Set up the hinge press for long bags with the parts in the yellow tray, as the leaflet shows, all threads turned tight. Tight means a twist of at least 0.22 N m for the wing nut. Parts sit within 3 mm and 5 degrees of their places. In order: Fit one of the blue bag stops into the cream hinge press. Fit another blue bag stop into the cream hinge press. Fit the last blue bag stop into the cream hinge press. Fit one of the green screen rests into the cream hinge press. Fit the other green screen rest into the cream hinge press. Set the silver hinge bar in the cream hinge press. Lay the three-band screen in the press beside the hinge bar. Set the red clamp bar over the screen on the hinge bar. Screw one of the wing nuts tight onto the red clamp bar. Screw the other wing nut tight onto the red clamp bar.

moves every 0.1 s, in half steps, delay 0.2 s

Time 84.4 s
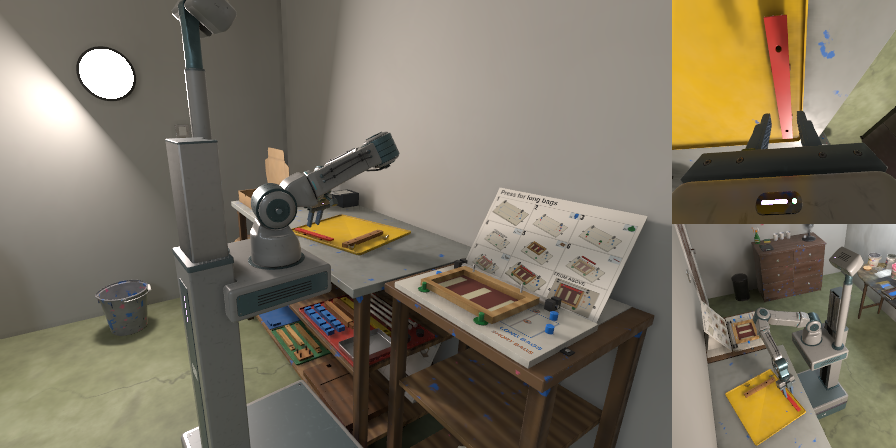C516 R473617632477595522431500428037e532530550

R499542499e491496516
R500536500e489494514
R500524500e492498512
R500512500500500500464e495496506
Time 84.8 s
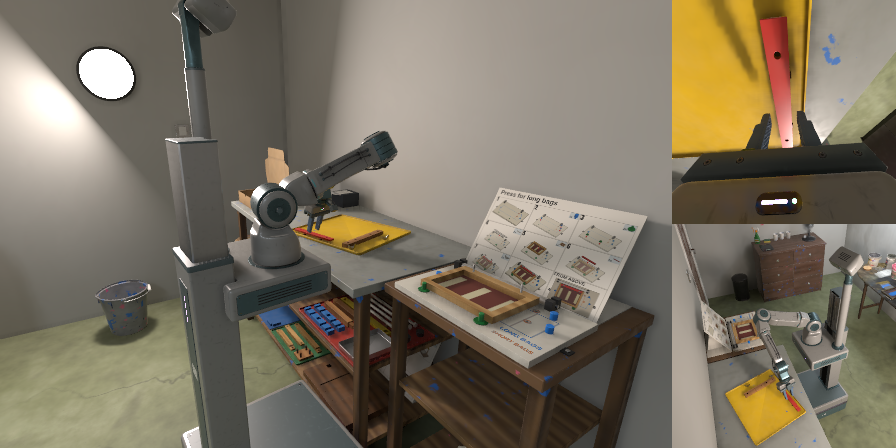C516 R472624632477595521431499428037e531530553

hold
hold
hold
R501498499
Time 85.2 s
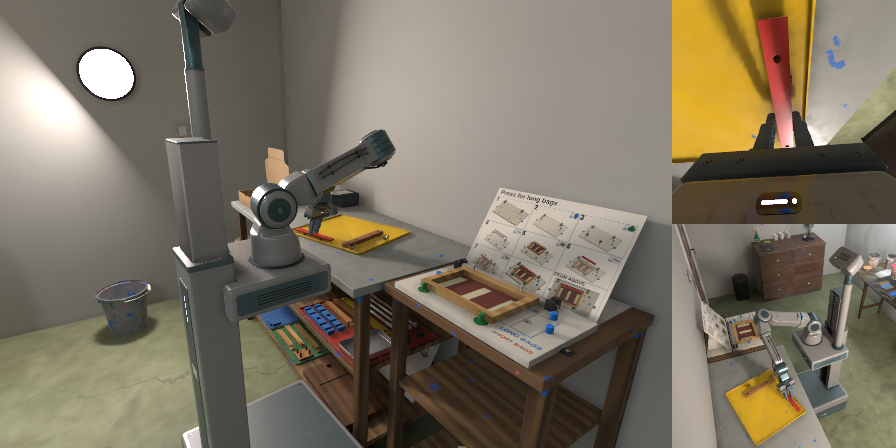C516 R472626632477595521431499428023e530529554

R501478499e491476495
R504452496e481446485
R521428478e478418460
R544420456500502500500e478404430
R572442433500504500500e483414410
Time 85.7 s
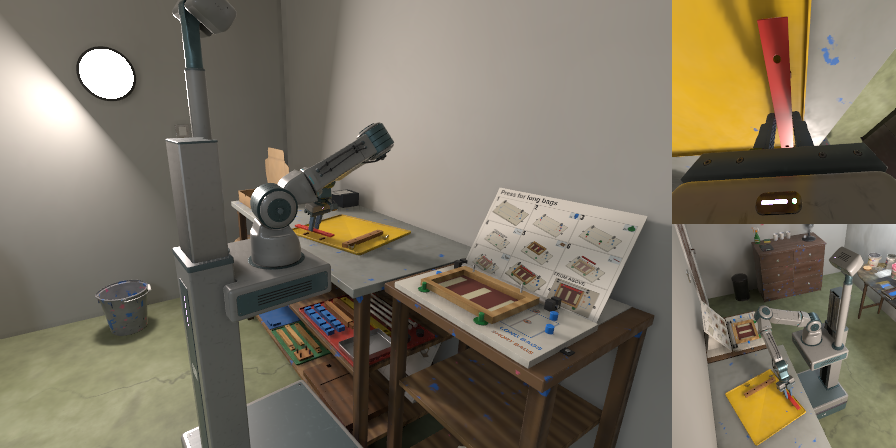C516 R473620631477595522431500428023e528524553

R587472420500506500500
R595492414499506501500
R596498409499506501500e528500389
R596500409e526508387
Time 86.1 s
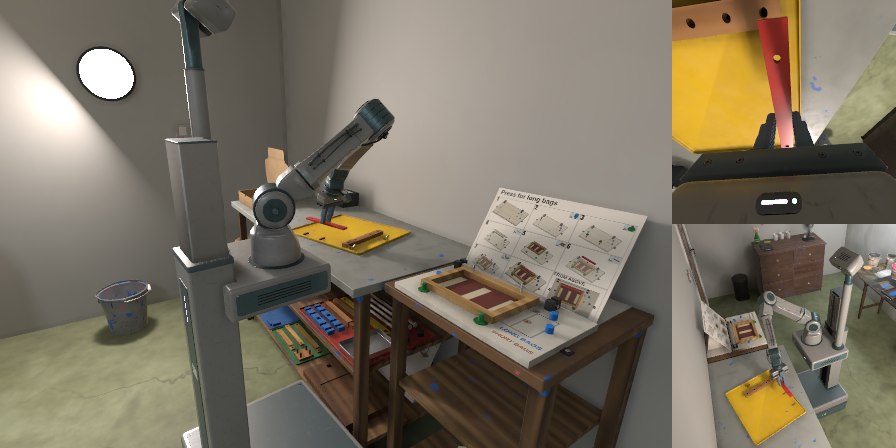C516 R489609617478595523429500430023e525507535

R595500411500504500500e519512389
R594500412500506500500e511514392
R594500412500506500500e505516395
R595500411500506500500e500518398
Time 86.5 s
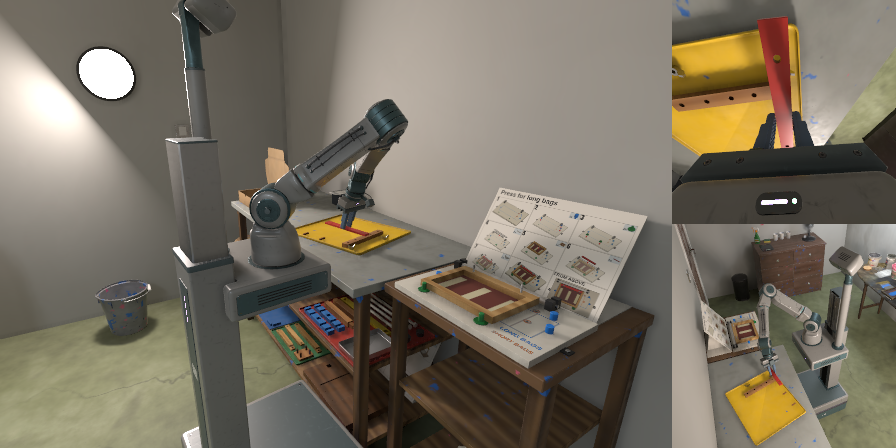C516 R509609598478595524426500433023e530508512

R596500412499506499500e494522404
R596500412499506499500e490524411
R595498414500506500500e489524418
R596498412499506501500e488524425
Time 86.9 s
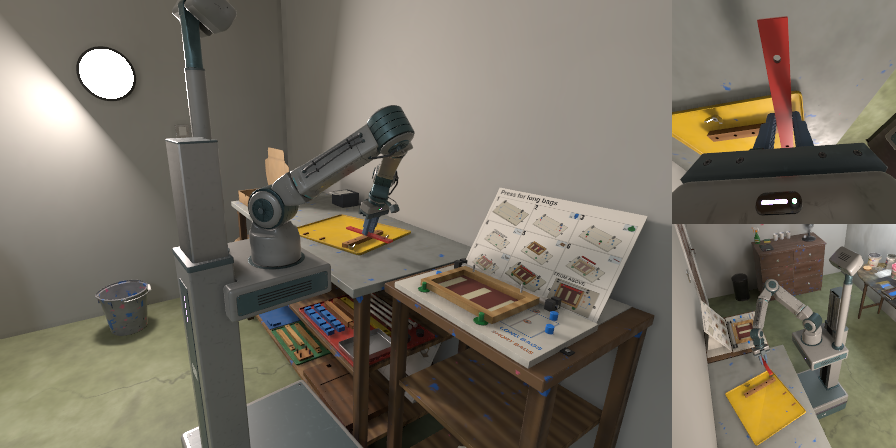C516 R529609579479595525423500436023e530512490

R595500411499506501500e488528434
R596500412500506500500e488528440
R596500412499506499500e490528449
R596500412499506499500e493528458
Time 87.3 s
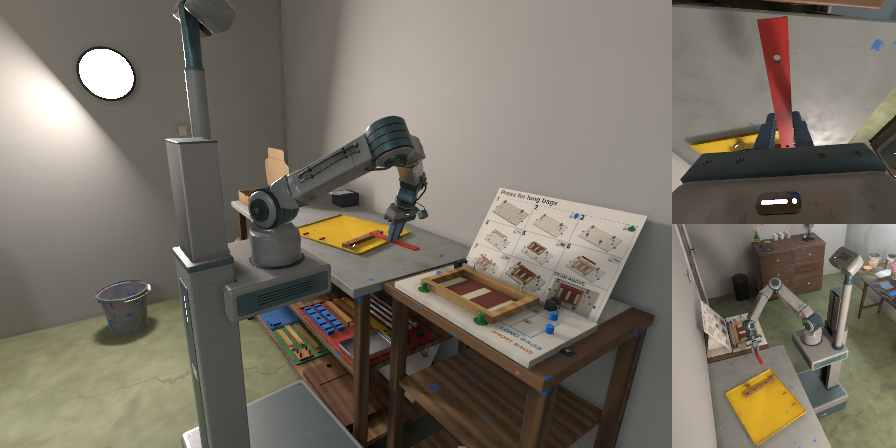C516 R549609560480595525421499439023e528518473

R595500414500506500500e495530465
R596498412500506500500e498530470
R596498412499506499500e504532479
R596498412499506499500e508534486
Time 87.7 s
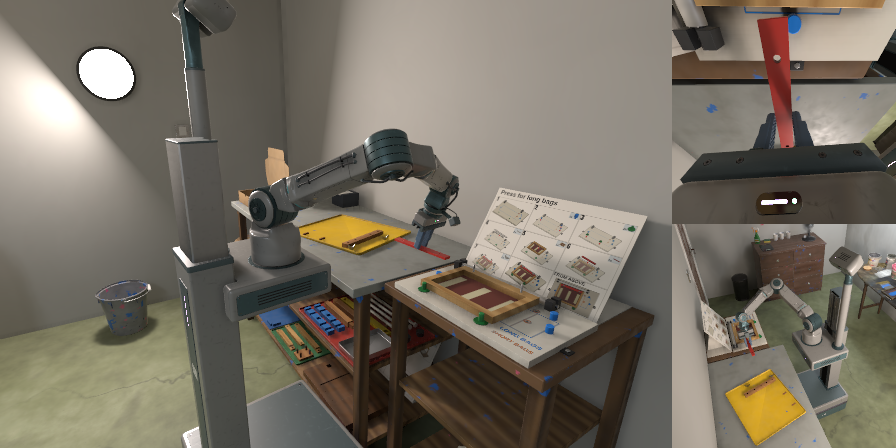C516 R569609542481595526418499443023e526524464

R595500414500506500500e511534494
R596500412500506500500e517538502
R595500414499506499500e523540511
R595500414499506499500e527542520
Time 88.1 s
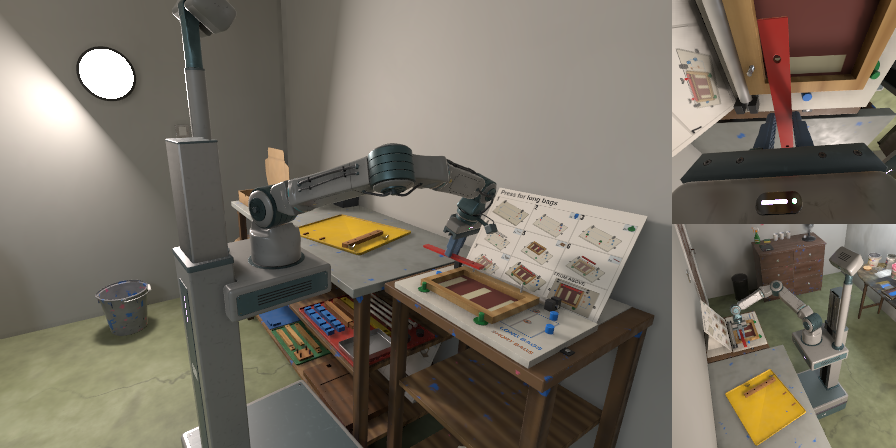C516 R589609523482594527416499446023e527532460

R591500418500506500500e534542534
R573500437e531538537
R550502459500502497500e525528529
R526500481e510514515
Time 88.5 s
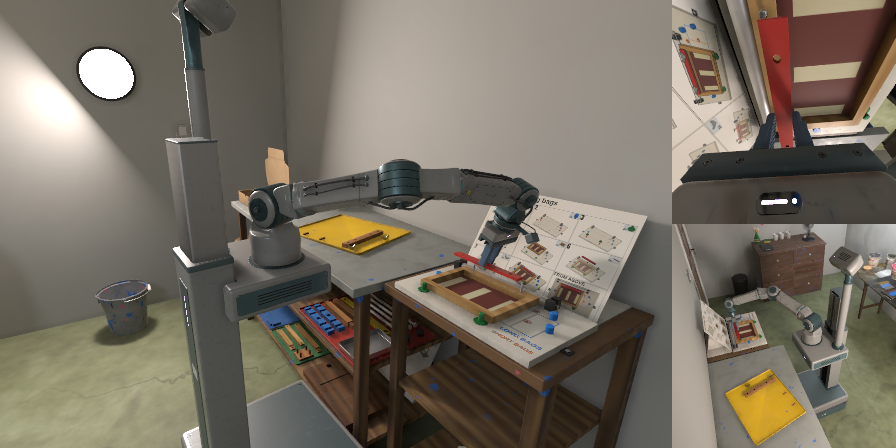C516 R608610505482594528414499450023e533541464

hold
hold
hold
hold
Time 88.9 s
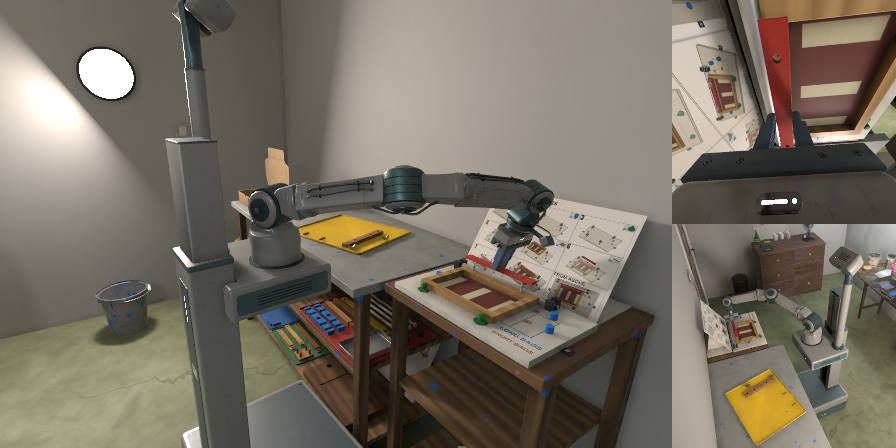C516 R613610501484595528413500450023e536545468

hold
hold
hold
R499498501
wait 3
R500508500
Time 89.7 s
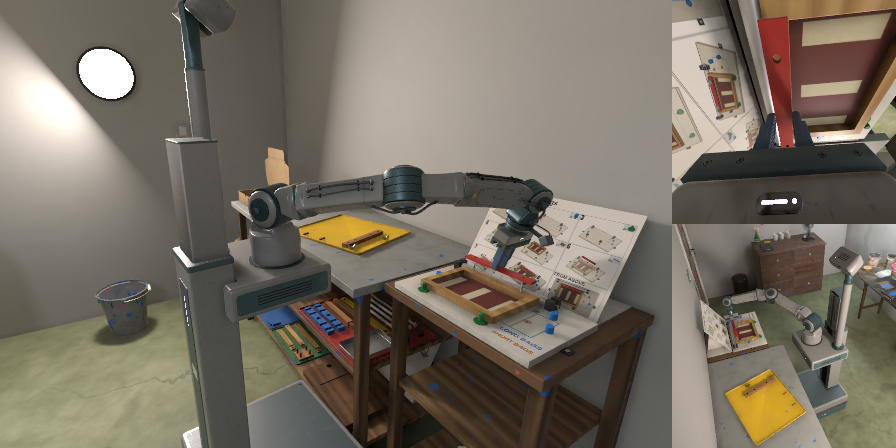C516 R613610501484595528413500450023e536544468

R497516500499500501500
R497520500
R499520501
R500522500
R500524500
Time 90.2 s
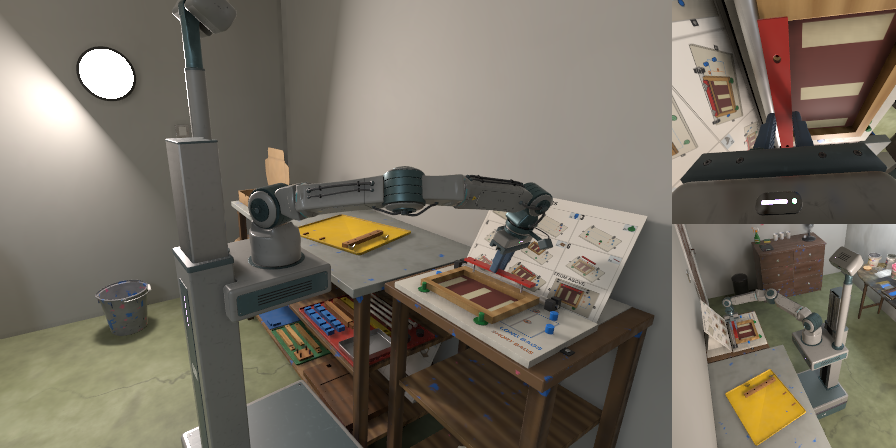C516 R613613501483595527413499450023e536545468

R500524500
R500522500
R500514500
hold
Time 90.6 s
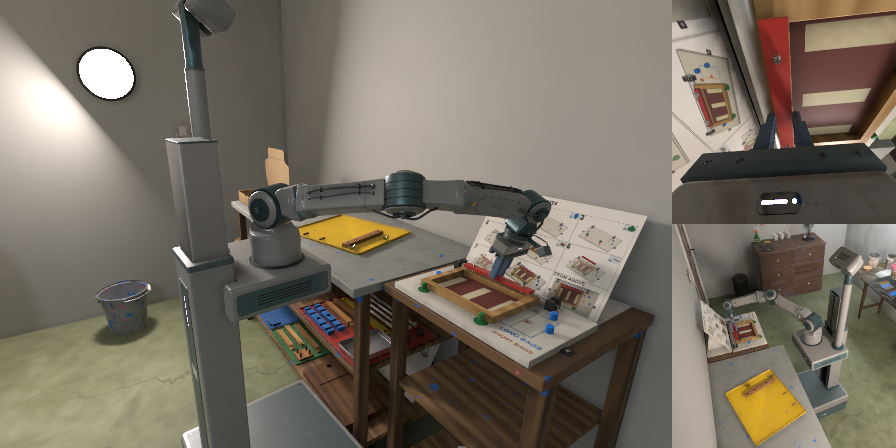C516 R612618501483595527413499450023e537548468

hold
R500504500500500500510
R500504500500500500509
hold
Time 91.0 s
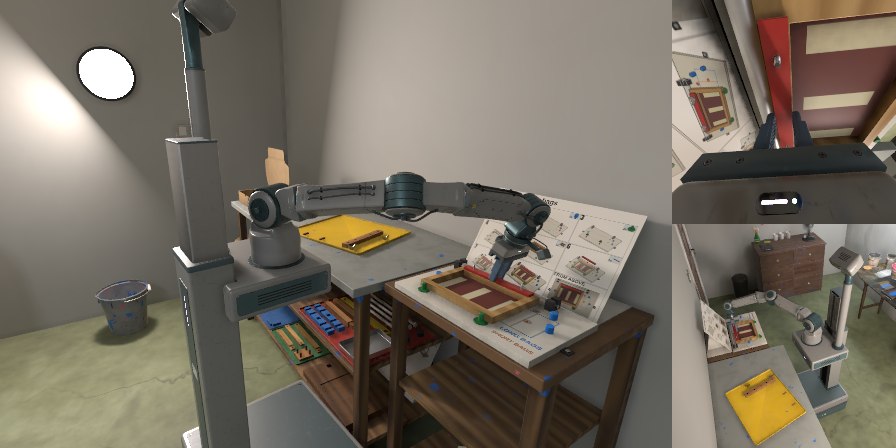C516 R613619501483595527413499450023e537549468

hold
R500486500
R500466500
R481458518499500499508e485470483
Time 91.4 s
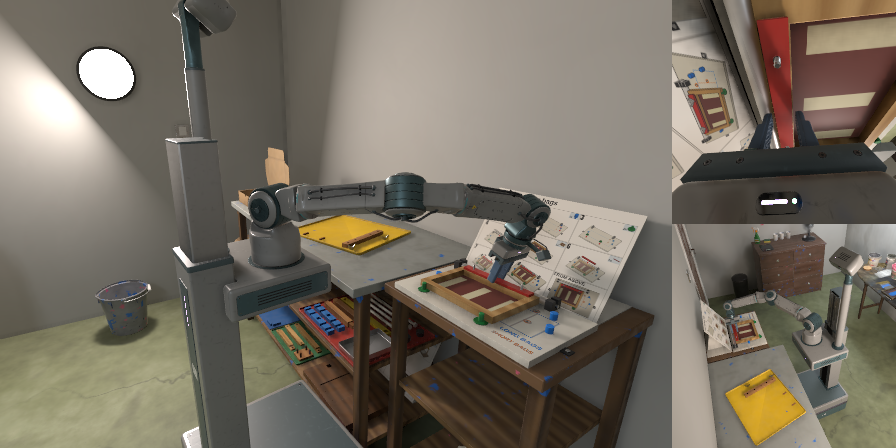C516 R612620501483595527413499450032e537549468

R448468547496500496500
R420484570493498496506
R408494581493496496500e464438474
R403500585493496496504e470446485
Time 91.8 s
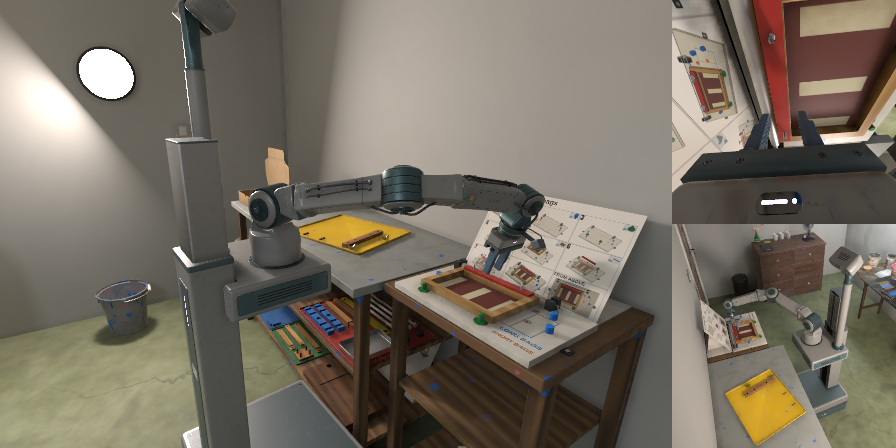C516 R608613505485595526413500450040e534542465

R403502585493498496500e477448498
R405500586493498496500e483446512
R405500586494498497500e488448522
R405502586494498497500e493450534
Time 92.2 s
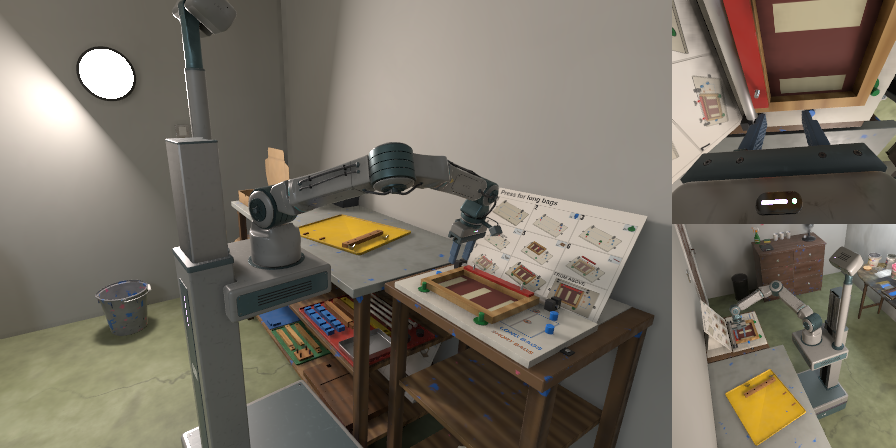C516 R589612523487597520415500448050e527530462

R405502586493496496500e494450541
R405500586493496496500e499454548
R406500585493498496500e502456557
R406500585493498496500e502458565
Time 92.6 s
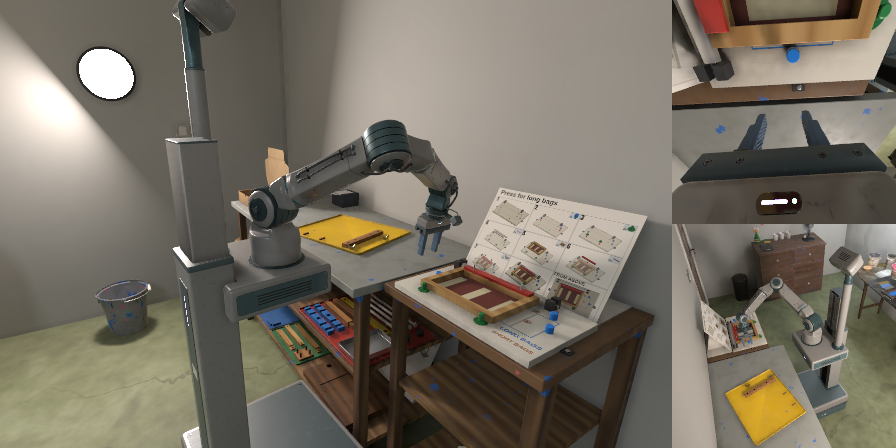C516 R569613541490598515415499447050e526519468

R405500586494496495500e502460574
R405500586496496496500e502464582
R406500585494498497500e501468589
R406500585493498496500e500472596
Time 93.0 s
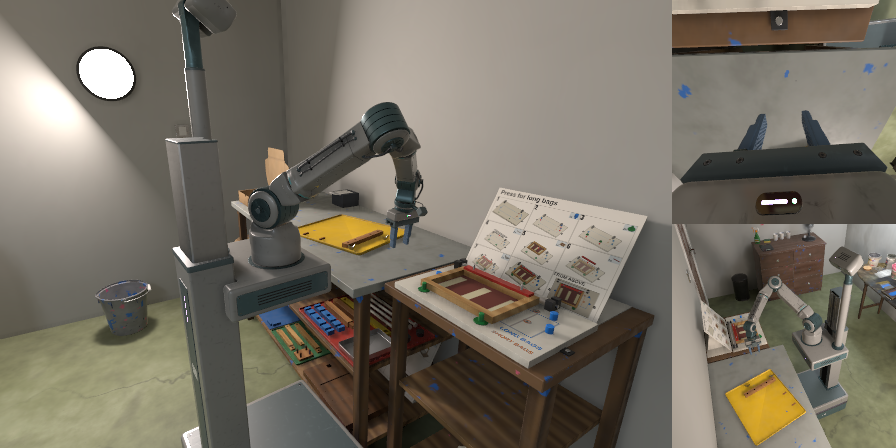C516 R549613559494599509417500445050e526510482

R406500585493498496500e497476602
R408502583494496495500e496484606
R409508582493496493500e492492611
R423516570494498495500e494502599
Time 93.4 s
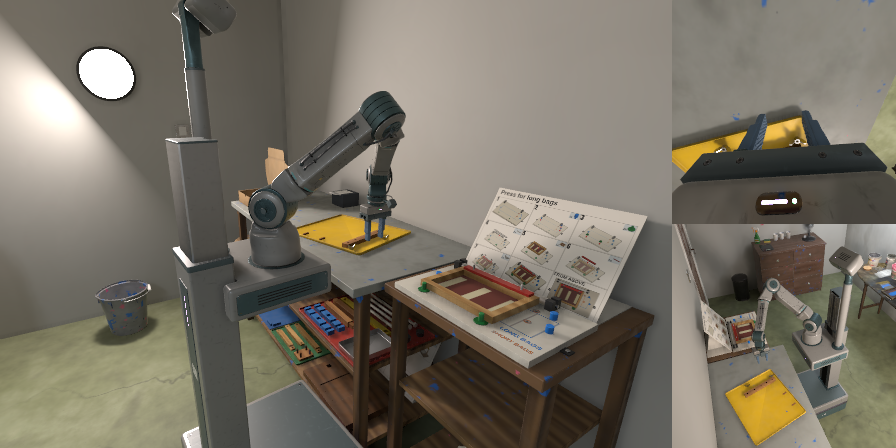C516 R529613577496600504417499444050e526503503

R449526548
R475524523
R490514507
hold
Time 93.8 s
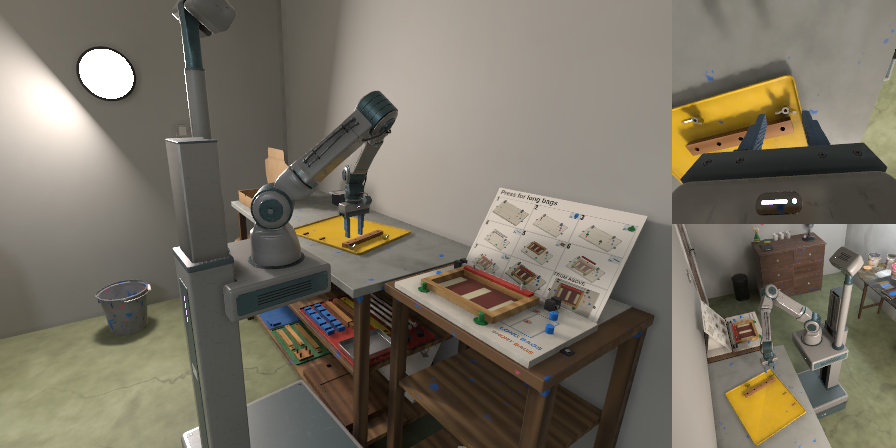C516 R513616592500600500418500442050e525503523

hold
hold
hold
R503516500
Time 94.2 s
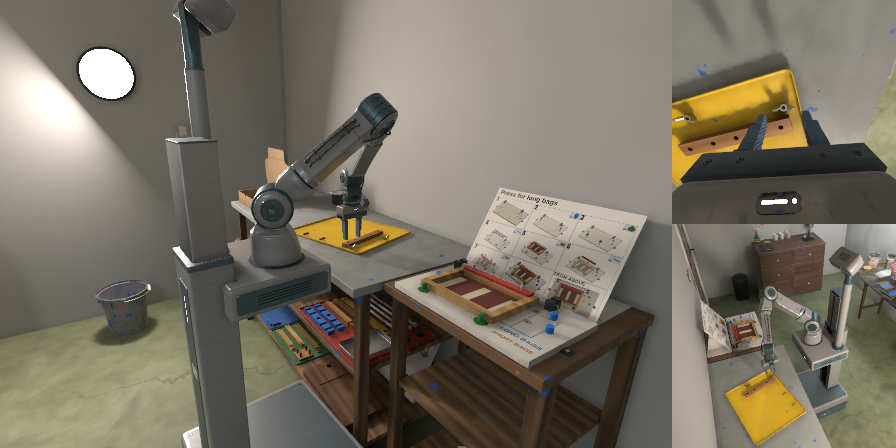C516 R512618593500600500418500442050e525504525

R503534500
R503540500
R500536500
R499524499e512518508
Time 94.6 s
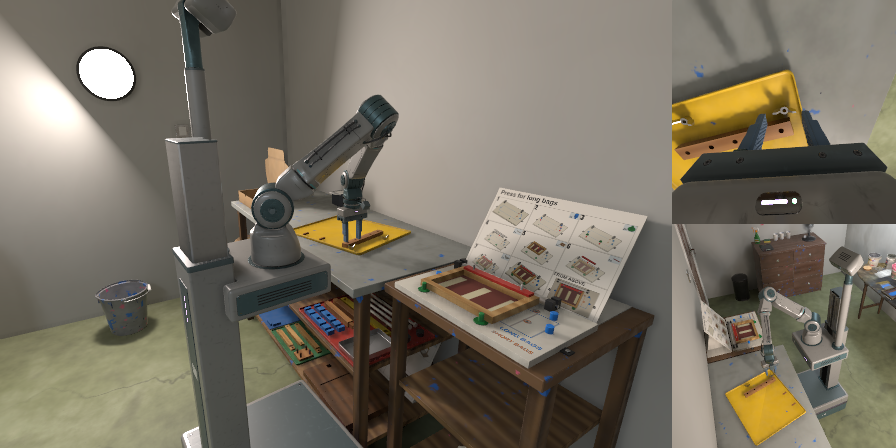C516 R512621592500600500418500442050e526506526

R500514500e509512503
hold
hold
hold
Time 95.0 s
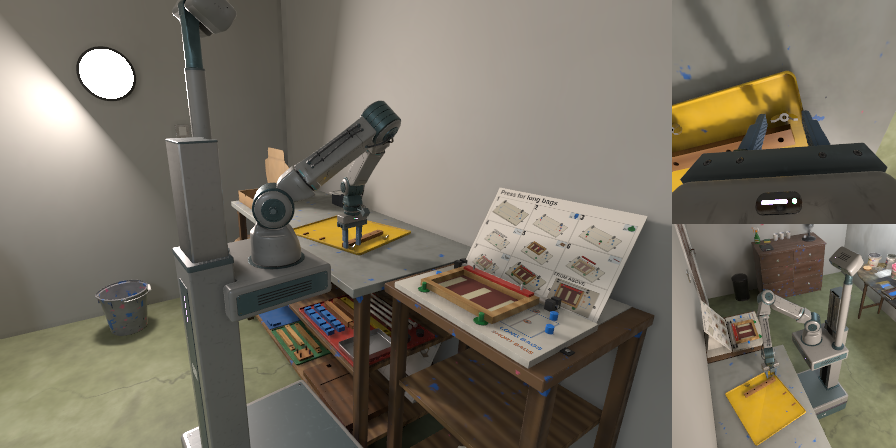C516 R512627592500600500418500442050e528509529

R500500500500502500460
R500500500500502500460
R500500500500500500461
hold
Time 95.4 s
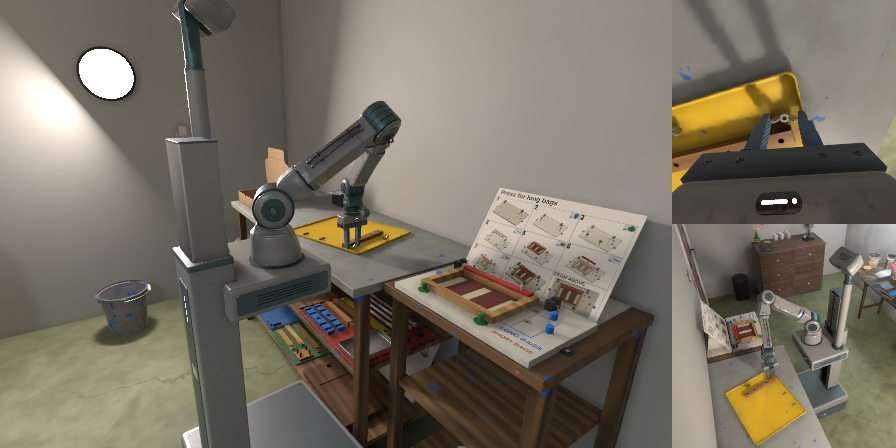C516 R512627592500600500418500443037e528509529

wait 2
R501512499
R501514499500502500500
R507474496
R514426488e480460451
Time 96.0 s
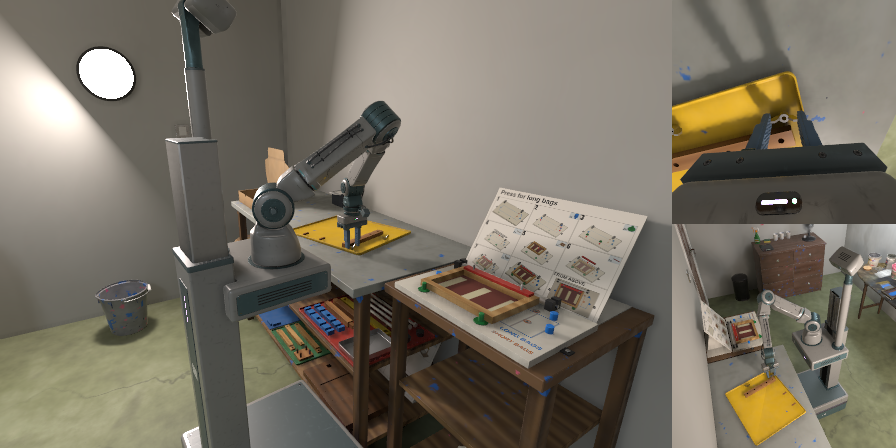C516 R513627592500600500418500442037e528509529

R536408468e478456421
R562428443e485468408
R586462430499500501500e494488407
R595486422499498501500e502504414
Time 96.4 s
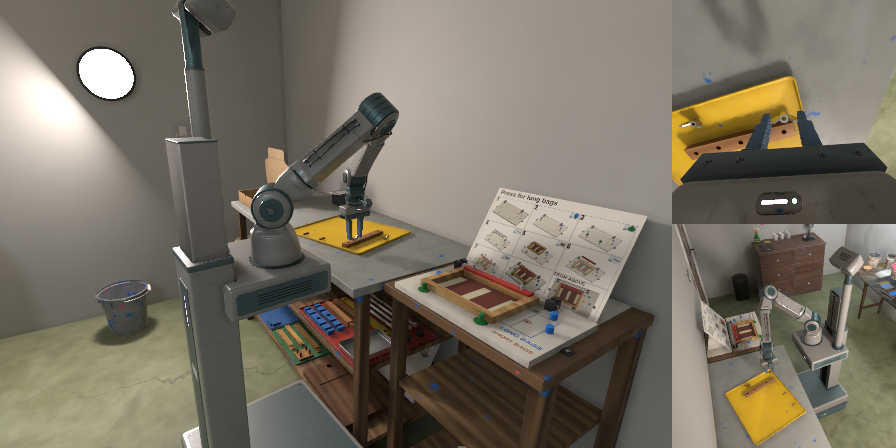C516 R516615590500600500418500443037e525503520

R590498425499488501500e508514422
R577500435500476500500e509518432
R557500452499452499500e512524443
R541500465499432499500e514530453
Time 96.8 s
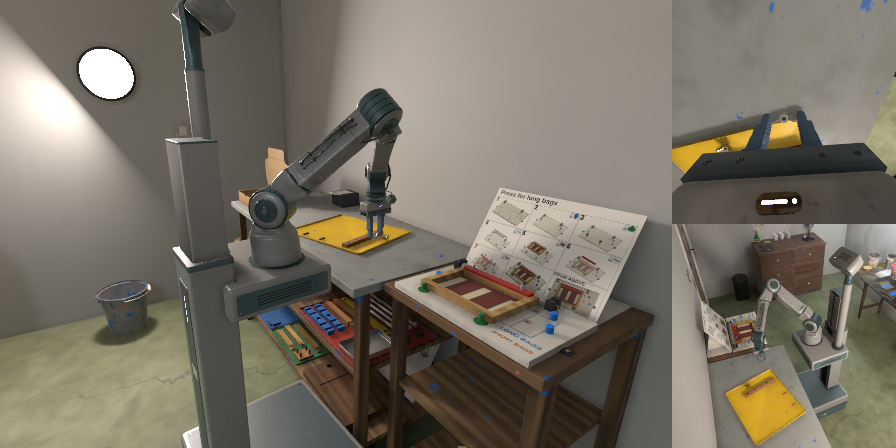C516 R535611574499600500420499441037e525503501

R535500472500422500500e516534457
R535500472500422500500e514534459
R535500472500422500500e513534460
R535500472500420500500e510534460
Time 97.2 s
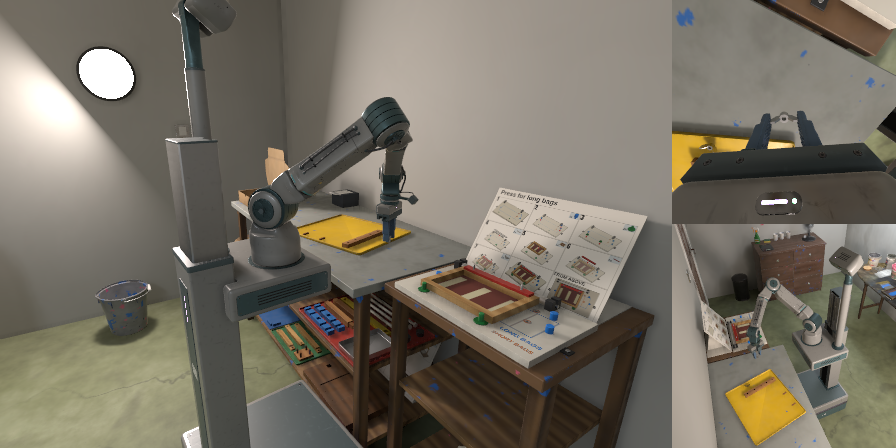C516 R544610566499600500452500412037e528509490

R536500471500420500500e510536463
R537500469499420499500e509534464
R537500469499420499500e507534466
R537500469499420501500e506534467
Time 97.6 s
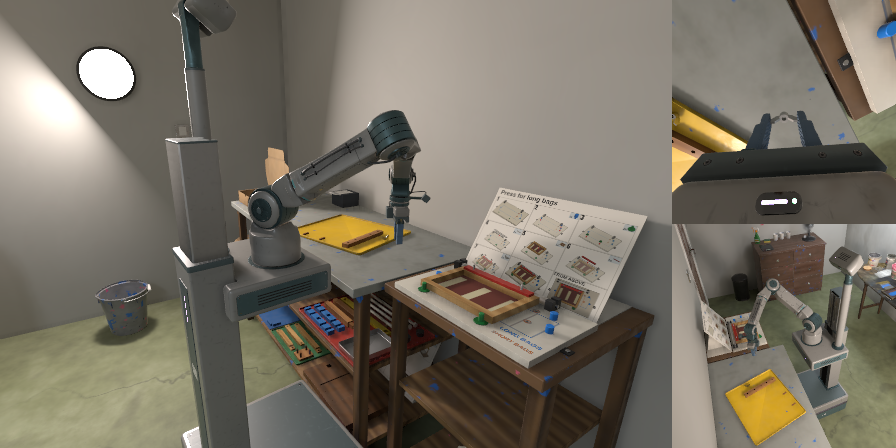C516 R552611559499600500507500400037e530516482

R539500468499422501500e503534467
R540500466500422500500e502532469
R540500466500420500500e501530470
R541500468500420500500e501530473
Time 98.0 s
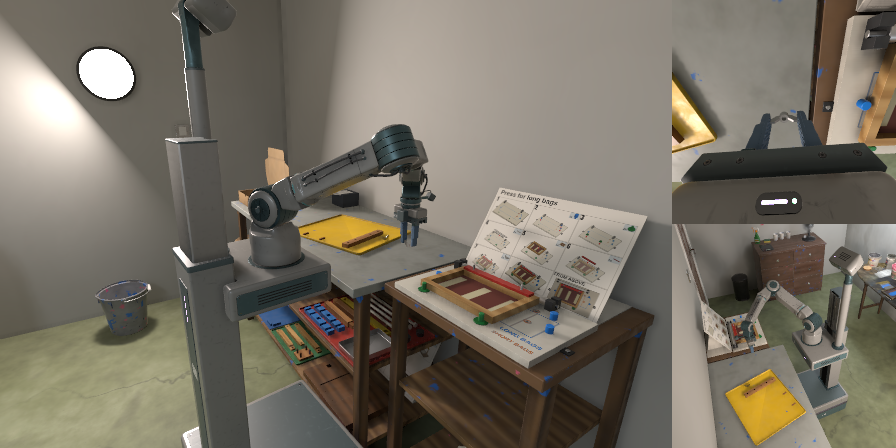C516 R560611553499600500561500420037e531523475

R541500468499420499500e502532474
R541500465499420499500e501530476
R541500465500420500500e499528477
R541500465500420500500e499528480
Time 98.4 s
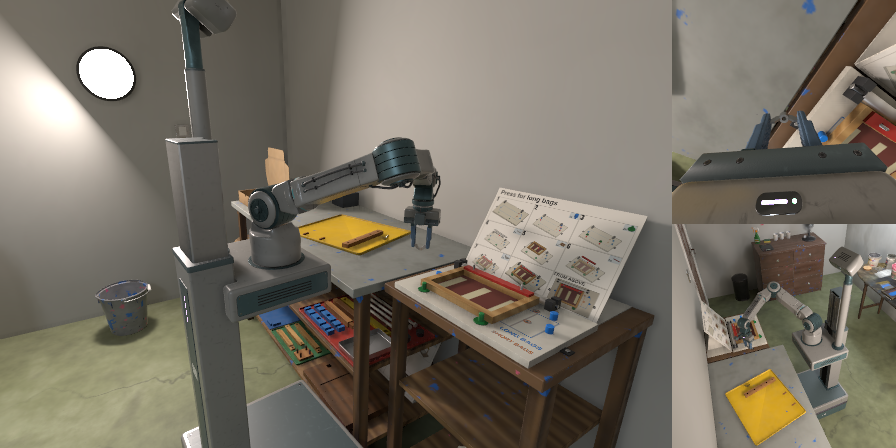C516 R569611546500600500594500466037e532530469

R543500466500420500500e499524483
R541498465499420499500e501526484
R541498468499420499500e501524487
R541500468500422500500e502528489
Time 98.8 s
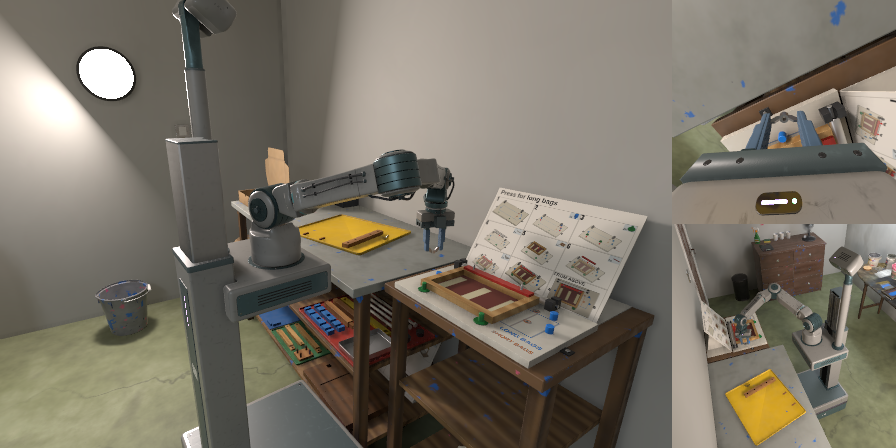C516 R577611538500600500597500523037e532536464

R540500466500422500500e501524490
R541500465500420500500e503520494
R540498466499420499500e503522494
R539500468499420499500
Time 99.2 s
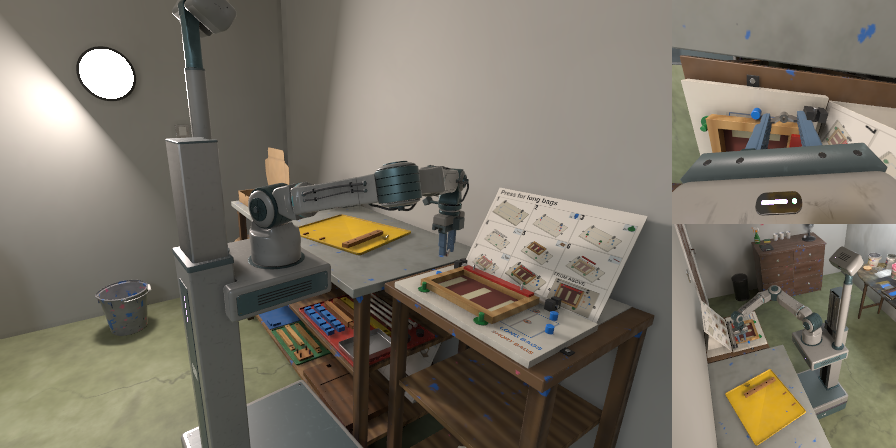C516 R586611531500600500569500572037e532541462

R536502471500420500500
R533500474500420500500e504516501
R529500478500420500500e504516501
R526500478499426499500e504514501
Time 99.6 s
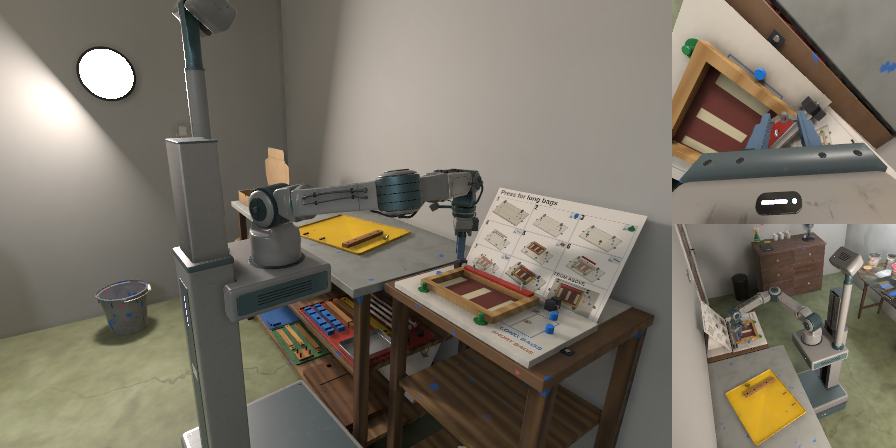C516 R594611524500600501519499598037e532545461

R529498475499450499500e504514501
R529500475500476500500e504510504
R521502484500492500500
hold
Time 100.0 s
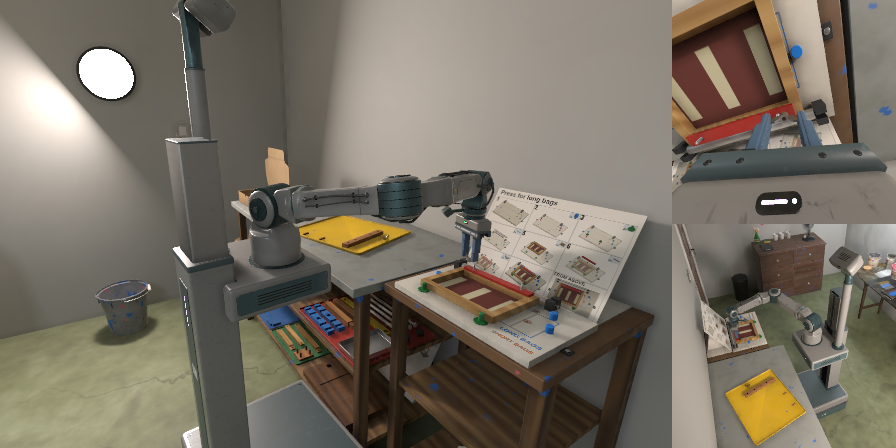C516 R600611519500600500470500595037e533548461

R500498500
R500500500500500500500
R500500500
hold
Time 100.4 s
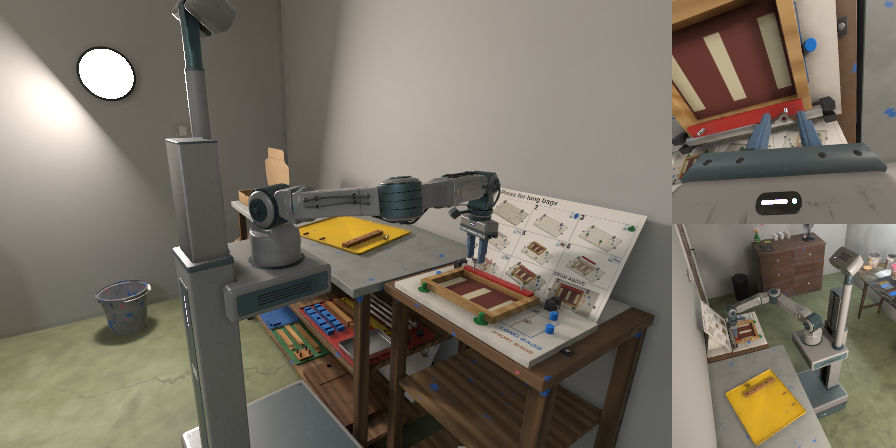C516 R603611517500600500466500594037e534549462

R499502501
R499506504
hold
R500504503
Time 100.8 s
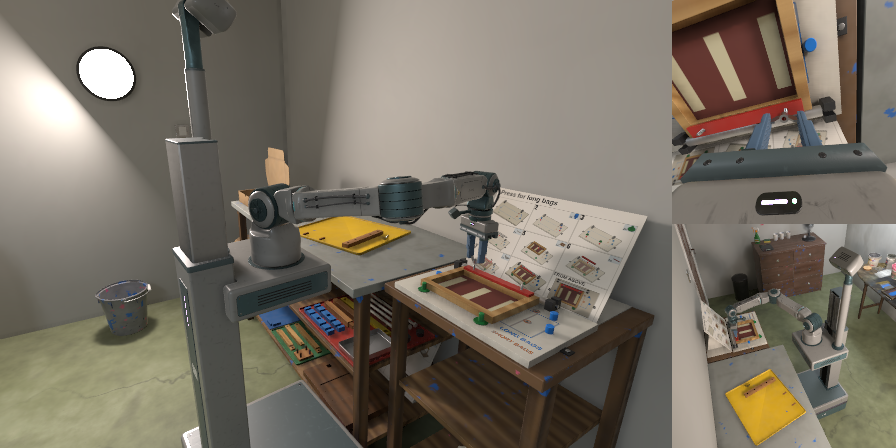C516 R603611517500600500466500594037e534549462

hold
hold
hold
R500504500
